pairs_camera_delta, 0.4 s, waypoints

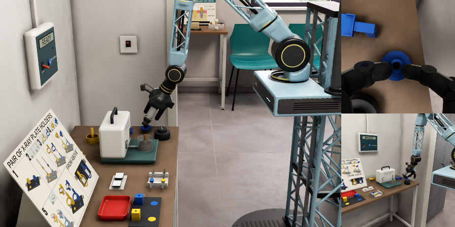R -107 36 2047, -47 76 45, 22 -39 90, 13, tips 0 -21 158, 30 96 176, 0 15 160, -30 95 176. Base. Camera 787, -1 -94 -35

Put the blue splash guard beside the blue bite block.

position x=+0 y=+13 z=+4 rotation rx=-0.4 ry=-0.4 rz=-0.1 grip=-1 thumb thumb_x=+0 thumb_y=-1 thumb_z=+0 index index_x=+0 index_y=+0 index_z=+0 middle middle_x=+0 middle_y=+1 middle_z=+0 ring ring_x=+0 ring_y=+0 ring_z=+0 | base forward=+0 left=+0 turn_left=+0.0
